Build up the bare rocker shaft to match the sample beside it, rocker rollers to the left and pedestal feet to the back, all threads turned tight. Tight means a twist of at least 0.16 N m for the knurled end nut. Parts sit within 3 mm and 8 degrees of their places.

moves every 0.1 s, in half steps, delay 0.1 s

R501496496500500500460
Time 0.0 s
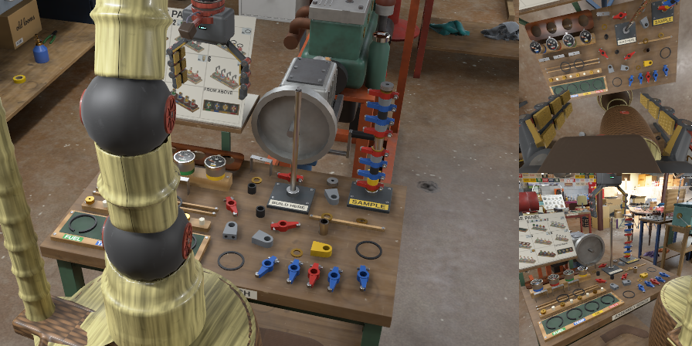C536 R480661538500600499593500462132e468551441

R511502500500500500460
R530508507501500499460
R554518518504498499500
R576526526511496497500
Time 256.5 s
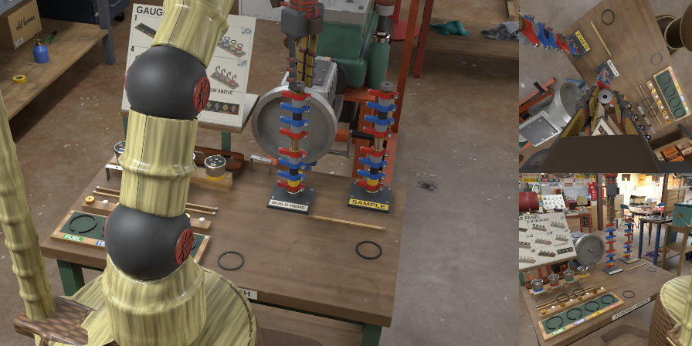C536 R527673577500600499418500442027e490572483

R504496496501598499500
R504496496500570500500
R504496496500548500500
R504496496501538499500
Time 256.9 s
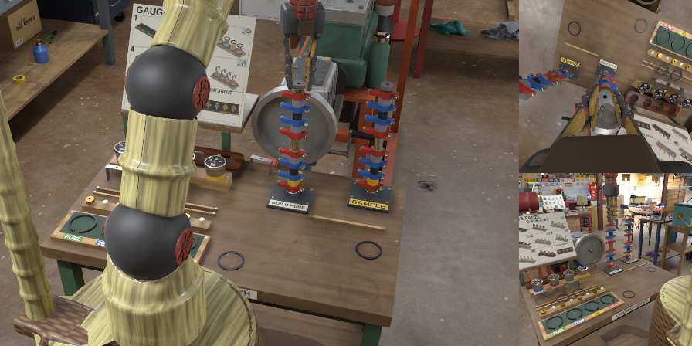C536 R527673577500600500400500493027e490572483

R504496496501536499500
R504496496500536500500
R504496496500530500500
hold
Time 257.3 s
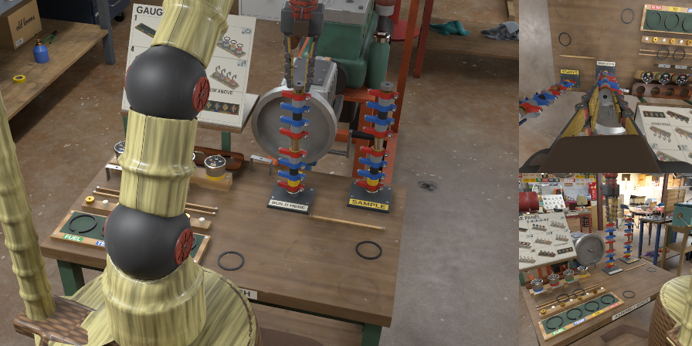C536 R527673577500600500402500518027e490572483

hold
hold
R501496496500500500500
hold
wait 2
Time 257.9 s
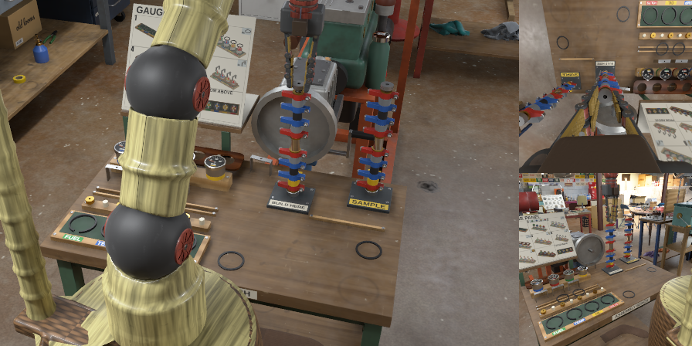C536 R527673577500600500402500520027e490572482

R500496497500500500500
hold
hold
hold
R501496496500500500510
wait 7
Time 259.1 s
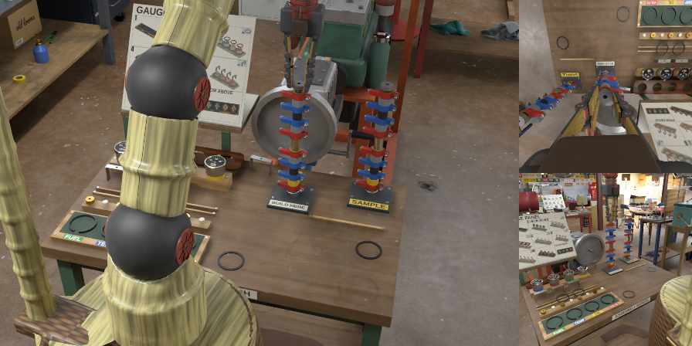C536 R527673577500600500402500520027e490572482

hold
hold
R501498499500492500500
R503498497500452500500
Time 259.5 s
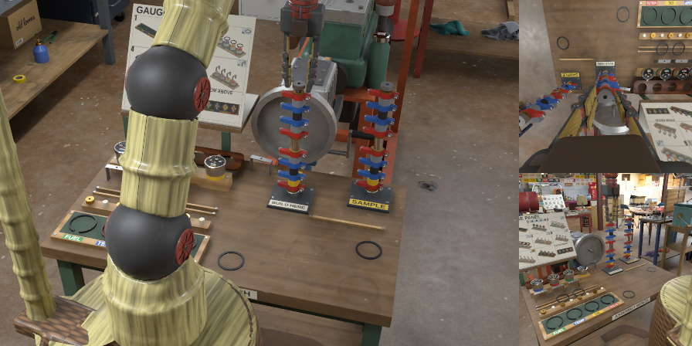C536 R527673577500600500402500520038e490572483

R503498497500410500500
R501496496500386500500
R501496496501382499500
R501496496501382499500
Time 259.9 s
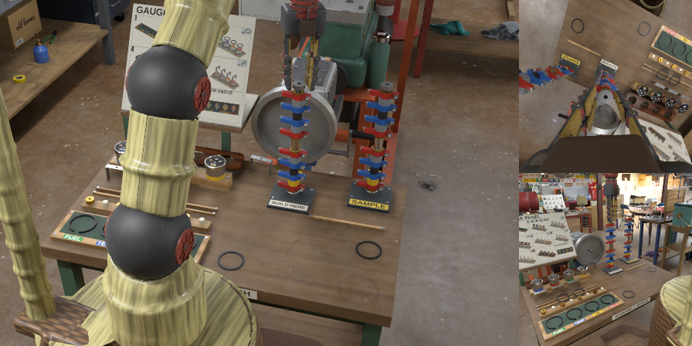C536 R528673577500600500409500458038e490572482

R501498496500382500500
R500498497499382499500
R501498499499382499500
R500496497500382500500
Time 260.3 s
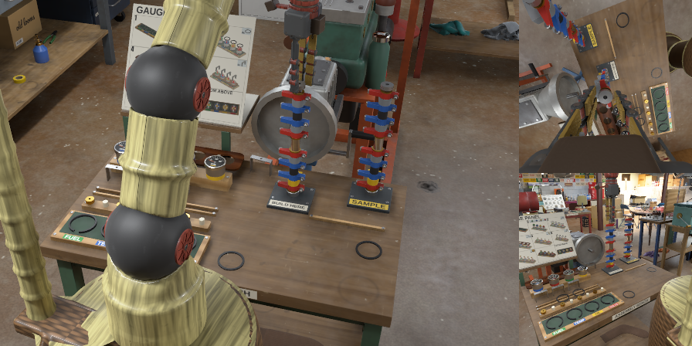C536 R528674577500600500471500404038e490572483

R501496496500382500500
R501496496500382500500
R501496496500382500500
R500496497500382500500
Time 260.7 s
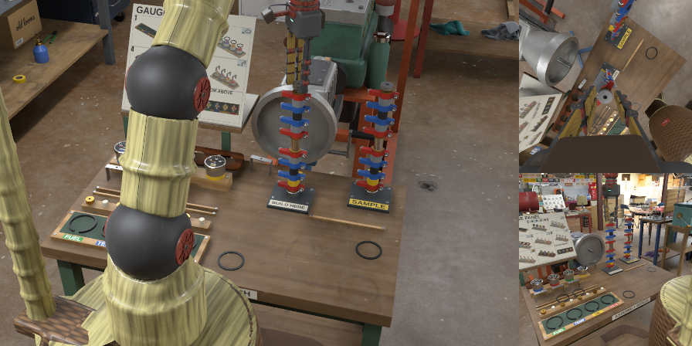C536 R528673577500600500553500415038e490572483

R500496497500382500500
R500498497499382499500
R503498497499384499500
R501498499500384500500
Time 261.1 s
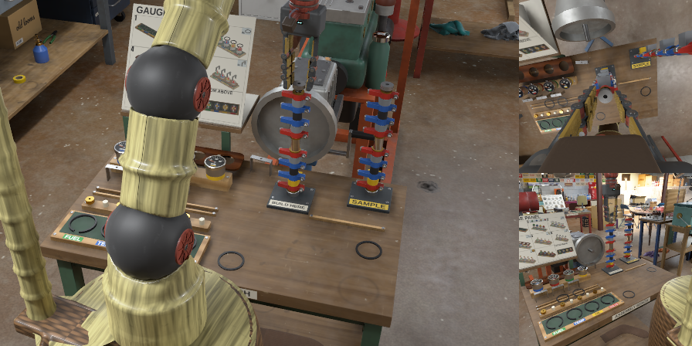C536 R528673577500600500598500483038e490573483

R500496497500382500500
R501496496500382500500
R501496496500382500500
R501496496500382500500
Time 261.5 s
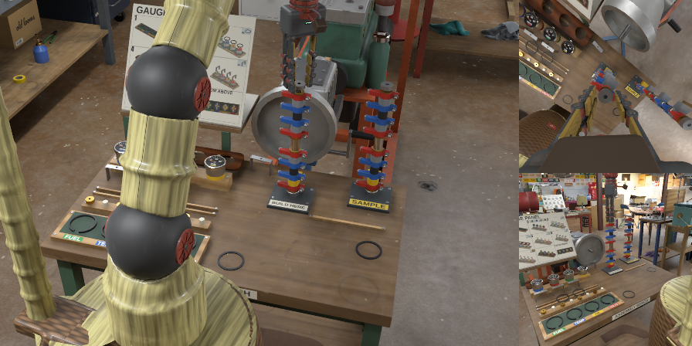C536 R528673577500600500572500569038e490573483

R500496497500382500500
R500496497500382500500
R500498497500382500500
R500498497500382500500
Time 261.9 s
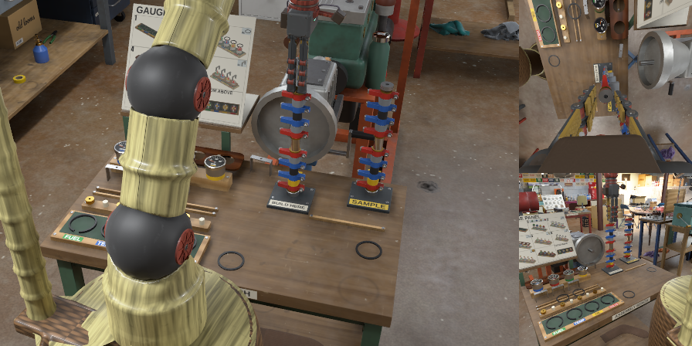C536 R528673577500600499506501600038e490573483

R500498497500382500500
R503496497500382500500
R503496497500390500500
R501496496500430500500
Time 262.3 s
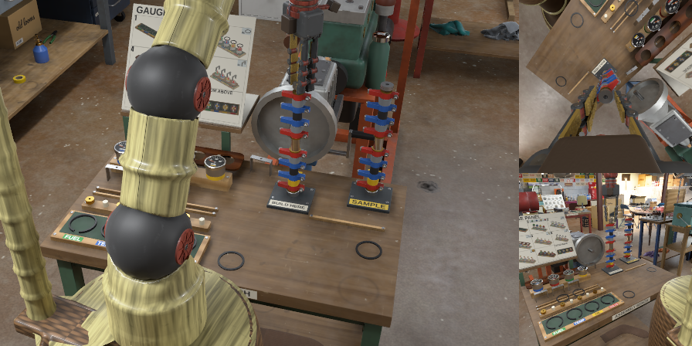C536 R528673577500600499430501571038e490573483

R500496497501472501500
hold
hold
R501498496501502499486
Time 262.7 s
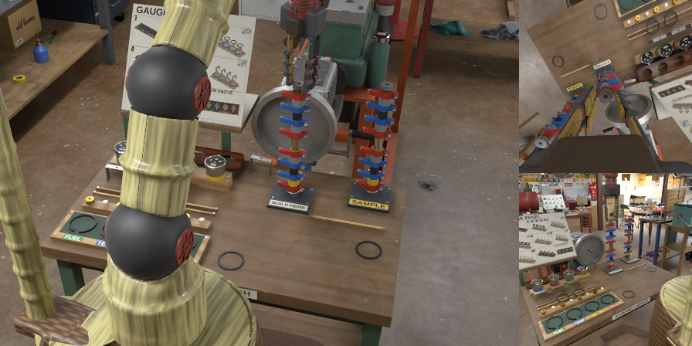C536 R528673577500600500416500555038e490573483

R501498496501506499500
R500496497500510500500
R500496497500518500500
R500496497500544500500
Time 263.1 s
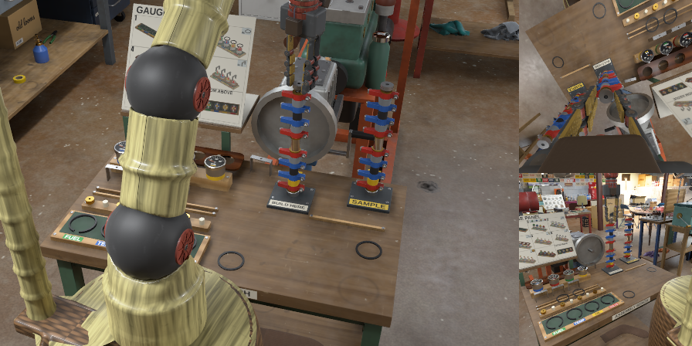C536 R528673577500600500419500559030e490572483

R501498496500574500500
R501498496500594500500
R501498496500604500500
R501498496501610501500
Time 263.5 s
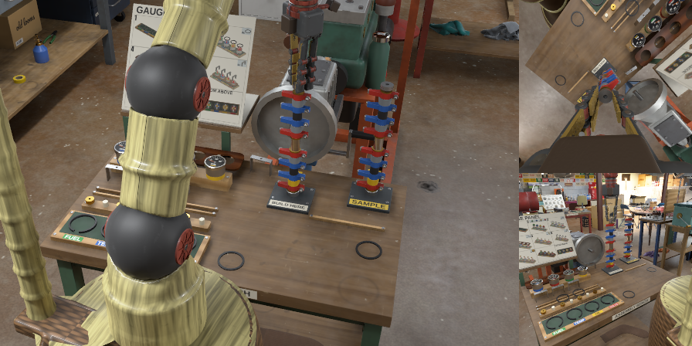C536 R528673577501600500461500592027e490572483

R501498496501610501500
R501498496501610501500
R501498496500610500500
R501498496500610500500
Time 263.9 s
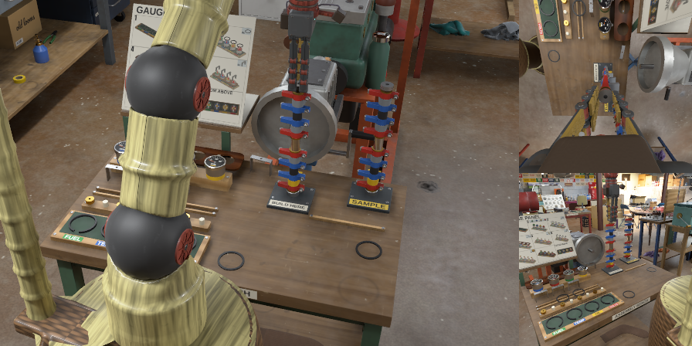C536 R528673577500600500537500593027e490572483

R501498496501610501500
R501498496501610501500
R501498496500606500500
R501498496500582500500
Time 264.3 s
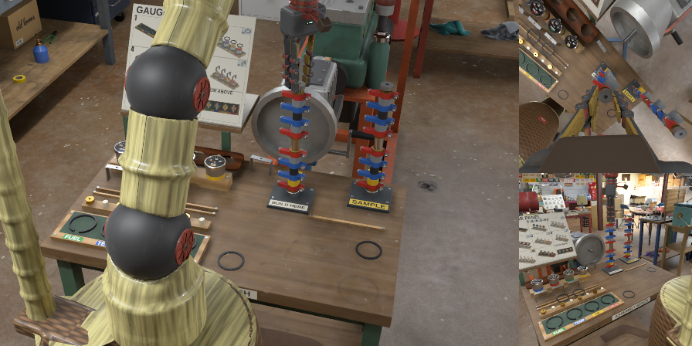C536 R528673577500600500592500539027e490572483

R503498497500554500500
R503498497501540501500
R503498497500536500500
R503498497500536500500
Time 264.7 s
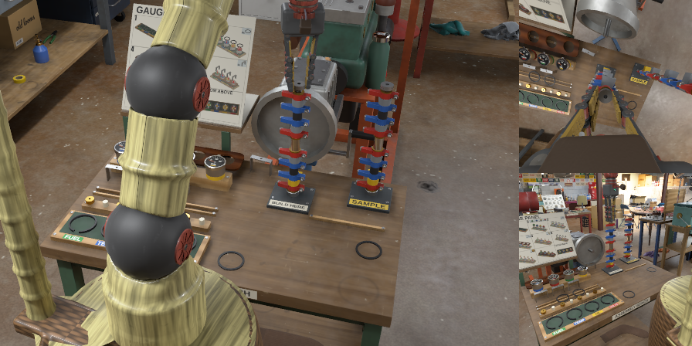C536 R528673577500600500600500497027e490572483

R503498497500540500500
R503498497500566500500
R503498497500592500500
R503498497501606501500
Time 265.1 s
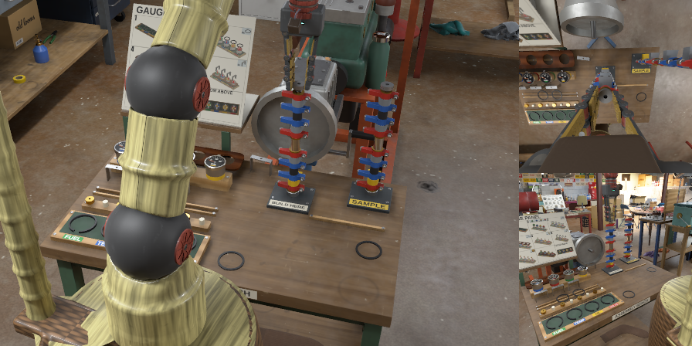C536 R528674577500600500592500461027e490573483

R503498497503604500500
R503498497501582499500
R503496497500554500500
R503496497500540500500
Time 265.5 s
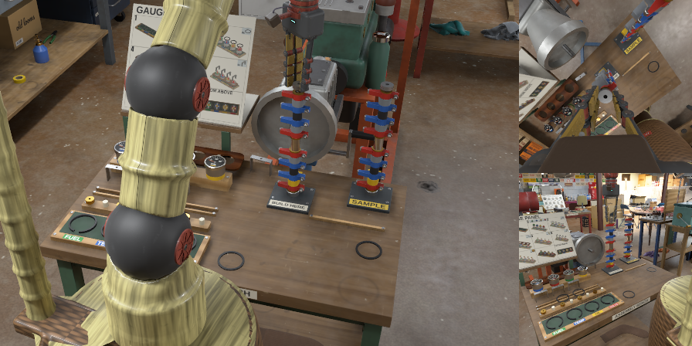C536 R528674577500600500550500414027e491573483

R503496497500536500500
R503496497501536499500
R503496497501540499500
R503498497500566500500
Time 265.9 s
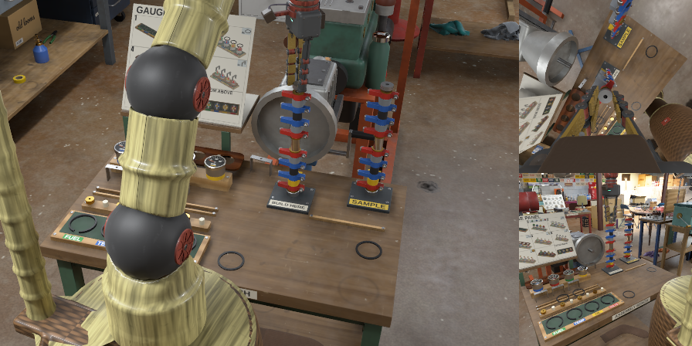C536 R528674577500600500526500403027e490572483

R503498497500592500500
R503498497500606500500
R501496496500610500500
R501496496500610500500
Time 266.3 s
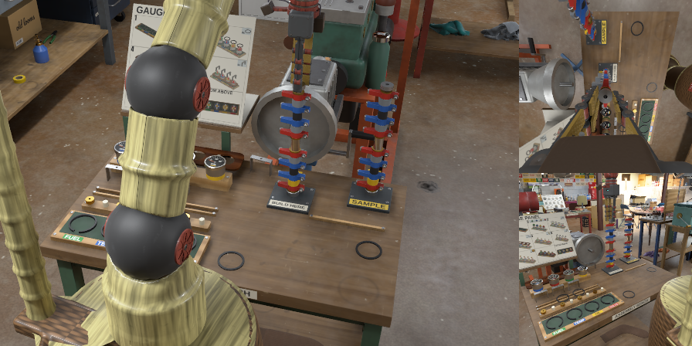C536 R528674577500600500462500407027e491573483

R501496496500610500500
R501496496500610500500
R501498496500610500500
R501498496500610500500
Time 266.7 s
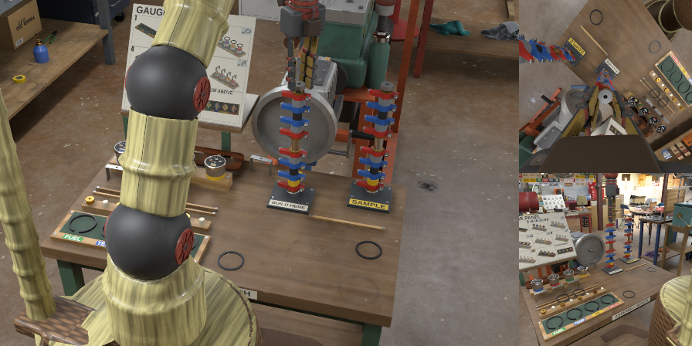C536 R528674577500600500408500462027e490572483

R501498496500604500500
R501496496500566500500
R501496496500526500500
hold
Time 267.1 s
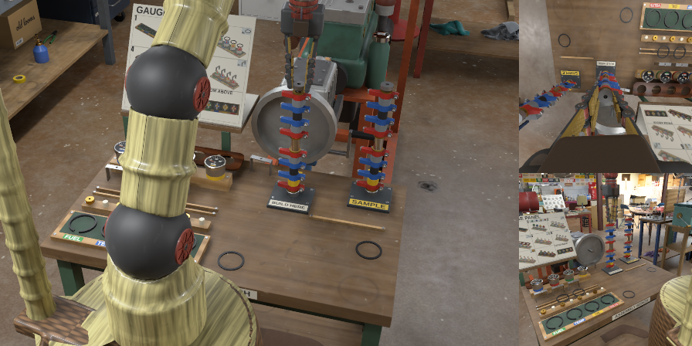C536 R528674577500600500402500519027e490572483

hold
R501496496500500500511
hold
hold
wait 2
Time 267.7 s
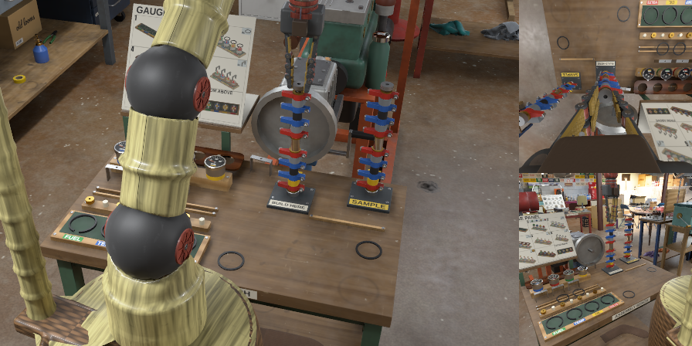C536 R528674577500600500402500520030e490572483

hold
R501498499500492500500
R500498497500452500500
R500498497500410500500
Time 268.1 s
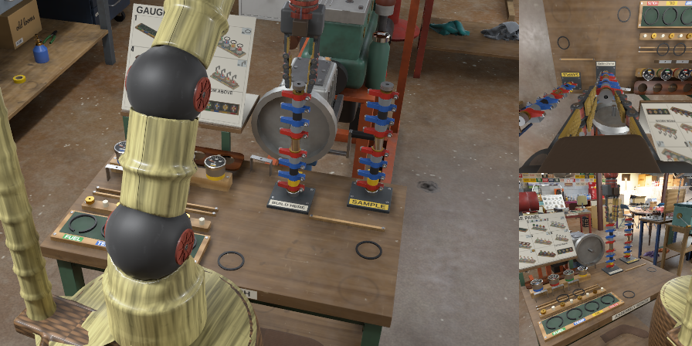C536 R528674577500600500401500515038e490573483

R500496497500388500500
R501496496500382500500
R501496496500382500500
R501498496500382500500
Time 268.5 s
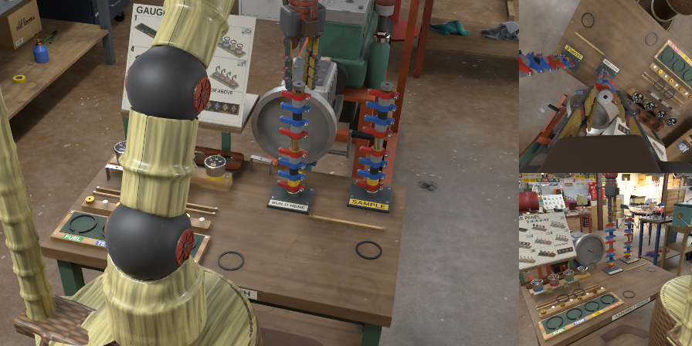C536 R528674577500600500420500440038e490572483

R500496497500382500500
R500496497500382500500
R500496497500382500500
R501498496500382500500
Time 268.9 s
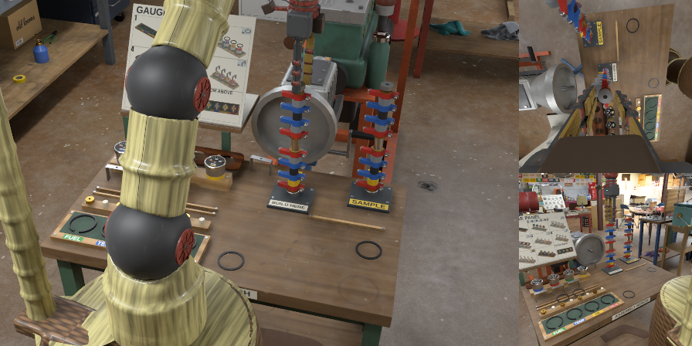C536 R528674577500600500492500400038e490572483

R503498497500382500500
R503496497500382500500
R500496497500382500500
R500496497500382500500
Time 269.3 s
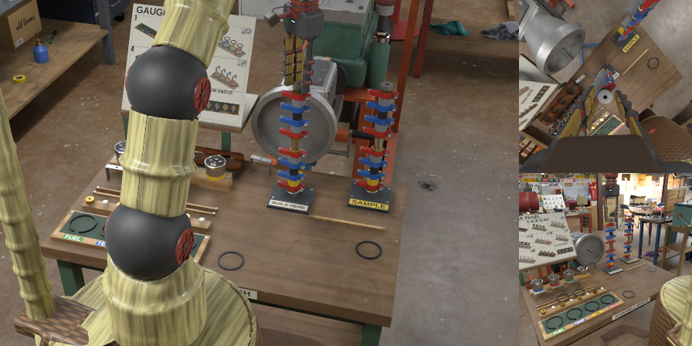C536 R528674577500600500569500428038e490572483

R500496497500382500500
R501496496500382500500
R501498496501382499500
R501498496501382499500
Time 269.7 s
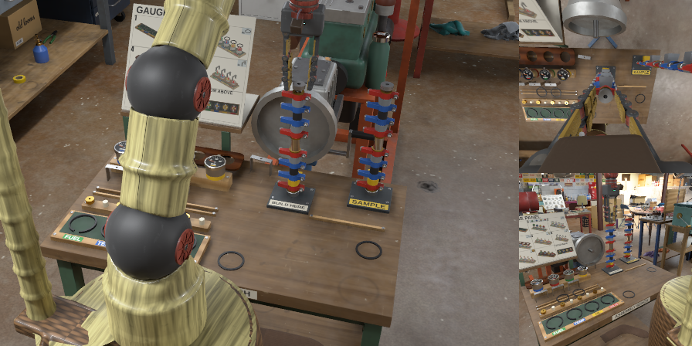C536 R528674577499600500600501504038e490572483

R500496497500382500500
R501496499499382499500
R501498499500382500500
R500498497500382500500
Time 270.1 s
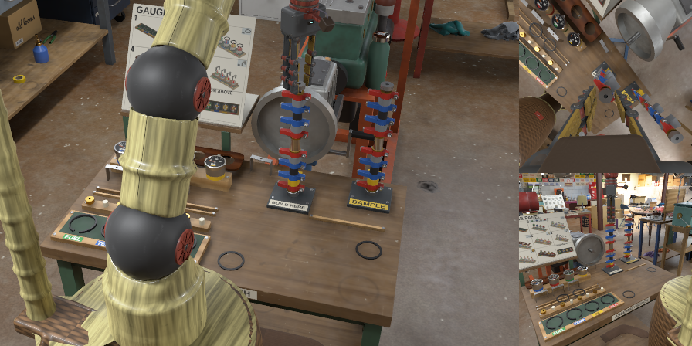C536 R528674577500600500564500577038e490573483

R501496496500382500500
R501496496500382500500
R500496497500382500500
R500496497501382499500
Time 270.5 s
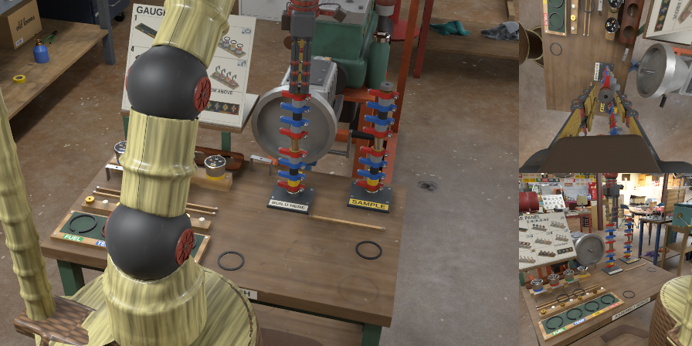C536 R528674577500600499485501599038e490573483

R500496497501382499500
R501496496500390500500
R501498496500430500500
R501498499500472500500
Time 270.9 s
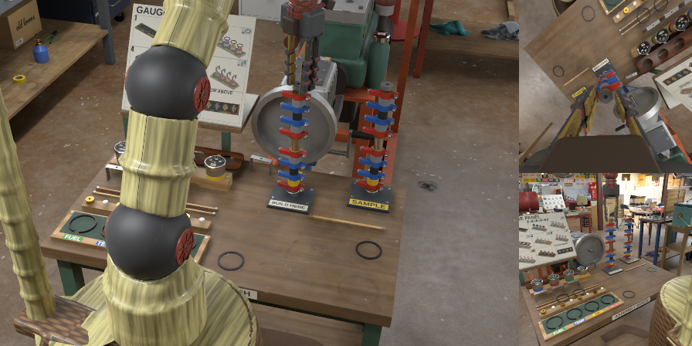C536 R528674577500600500419500558038e490572483

hold
hold
R501496496500504500486
R501496496500506500500
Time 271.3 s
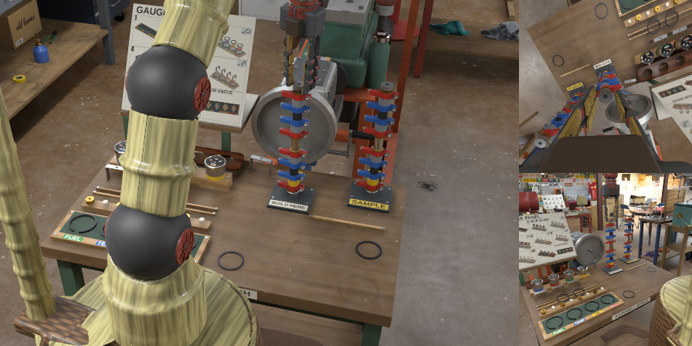C536 R528674577500600500416500554038e490573483

R501496496500508500500
R500496497500516500500
R500498497501544501500
R503498497501574501500
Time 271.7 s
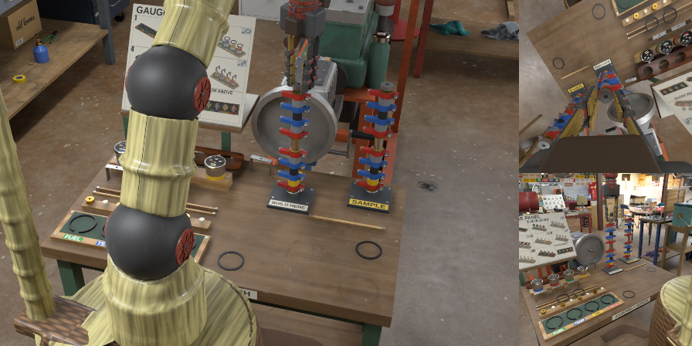C536 R527674577500600500422501562028e490573483

R503498494500596500500
R501498496500600500500
R501498496500580500496
R501498496500554500500
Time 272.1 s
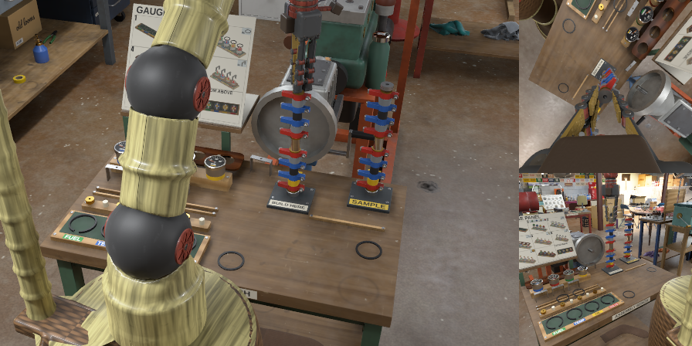C536 R528674577500600500476500597028e490572483

R501498496500540500500
R501498496500538500500
R501498496500536500500
R501498496500540500500
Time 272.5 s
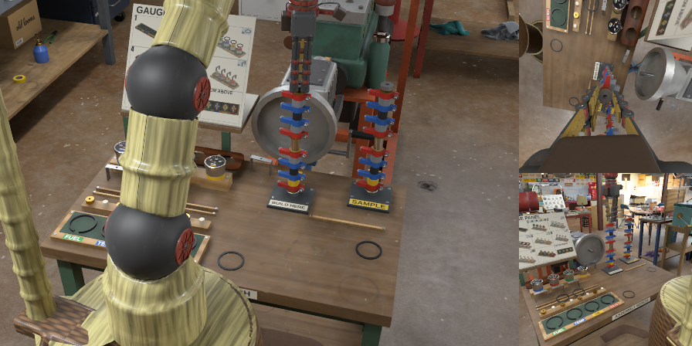C536 R528674577500600500506500600027e490573483

R501498496500564500500
R501498496500592500500
R501498496501608501500
R501498496501606501500
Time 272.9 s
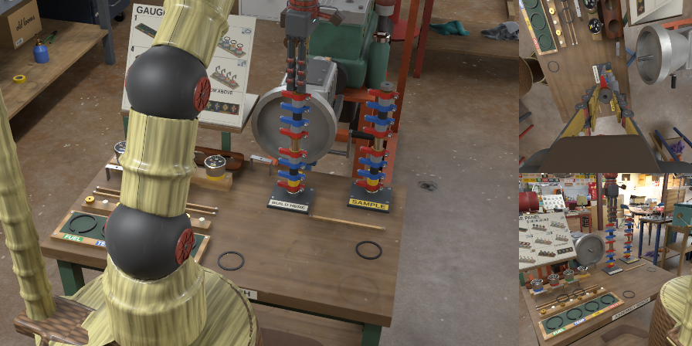C536 R528674577500600500554500584027e490573483

R501498496500580500500
R501498496500554500500
R500498497500540500500
R500498497500536500500
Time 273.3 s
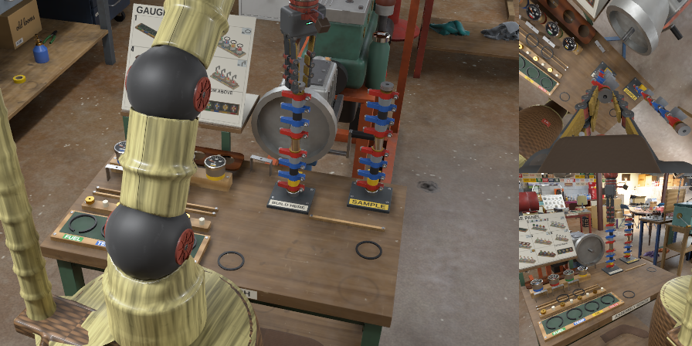C536 R528674577500600500589500545027e490573483

R500498497500536500500
R500498497501542501500
R500498497501566501500
R500498497500592500500
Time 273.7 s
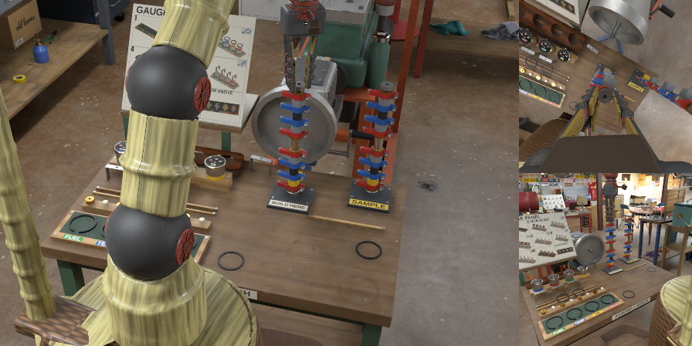C536 R528674577500600500599500517027e490573483

R500498497500606500500
R500498497501610501500
R500498497501610501500
R500498497501604501500
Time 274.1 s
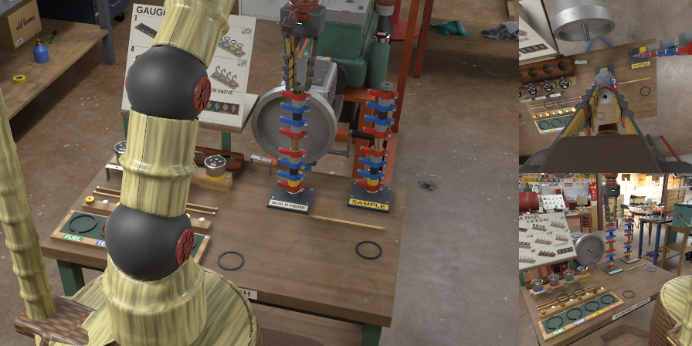C536 R528674577500600500583500445027e490573483

R500498497500580500500
R501498499500554500500
R501496499500540500500
R501496499503538500500
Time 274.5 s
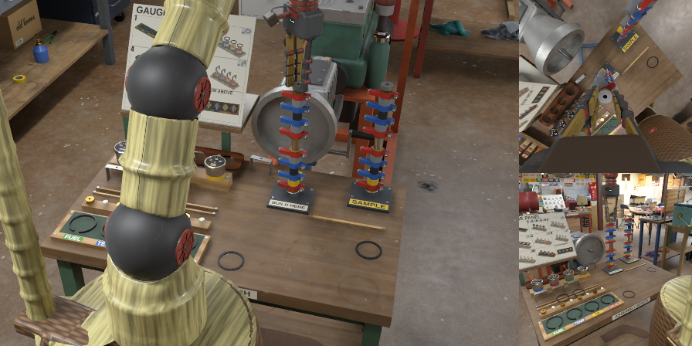C536 R528674577500600499542499409027e490573483

R501496499503536500500
R501496499501540499500
R501496499500566500500
R501498499501592501500
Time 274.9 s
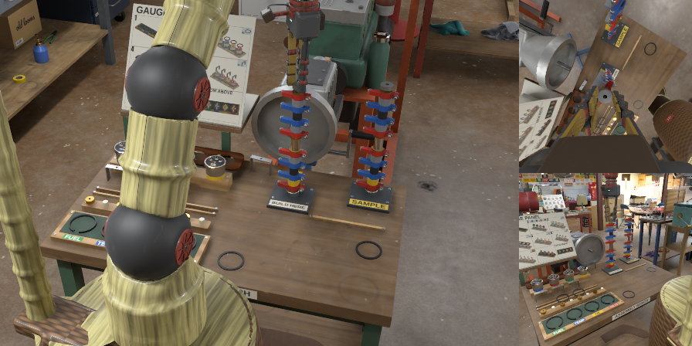C536 R528674577500600500517500401027e490573483

R501498499501606501500
R503496497501604499500
R503496497501582499500
R503496497501556499500
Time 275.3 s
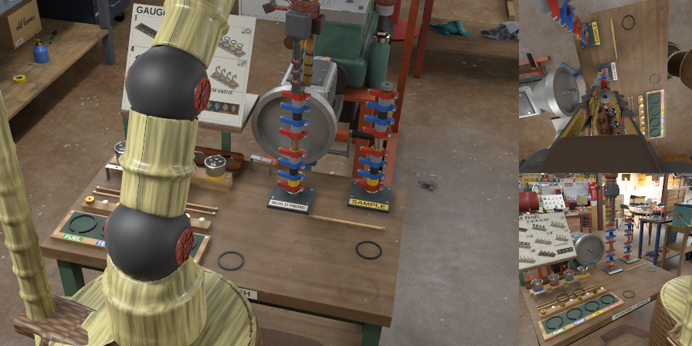C536 R527674577500600500448500415027e490573483

R503496497500540500500
R503496497500536500500
R503496497501536499500
R503496497501540499500
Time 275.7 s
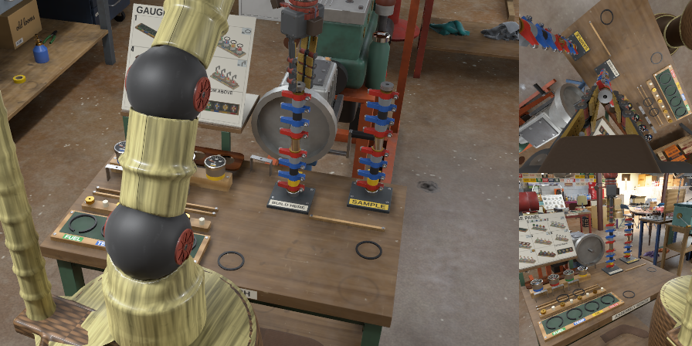C536 R527674577500600499425500434027e490573483

R503496497503564500500
R503496497501592501500
R503496497500608500500
R503498497500604500500
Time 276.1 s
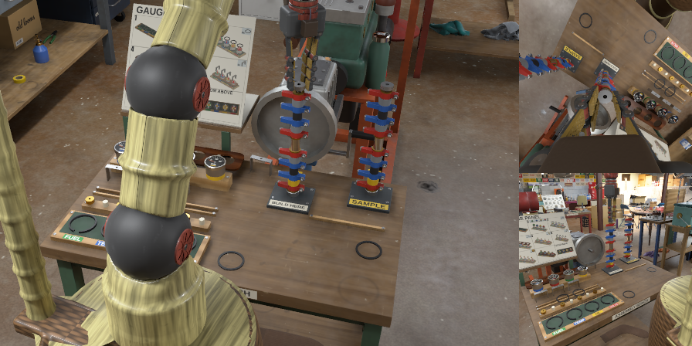C536 R527674577499600500402499480027e490573483

R503498497501566499500
R503496494501526499500
hold
hold
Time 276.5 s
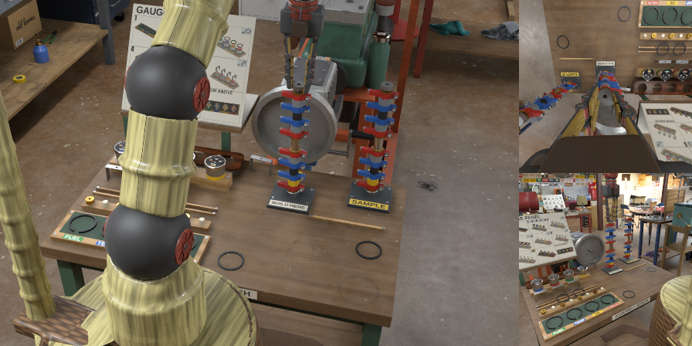C536 R527674577500600500402500520027e490572483

R503496494500498500510
hold
hold
R501496496499500499500
hold
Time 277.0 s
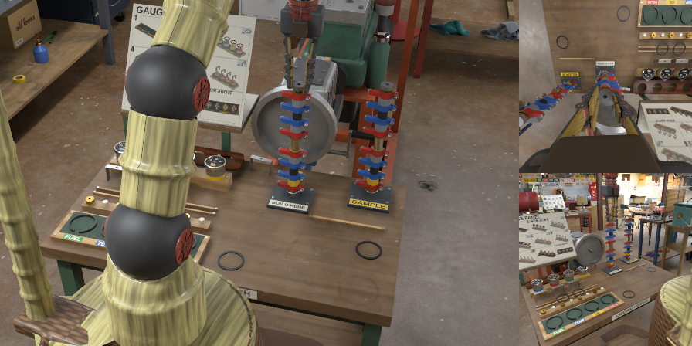C536 R528674577500600500402500520030e490572483

R500498497
R500498497500492500500
R500498497500452500500
R501496496500410500500
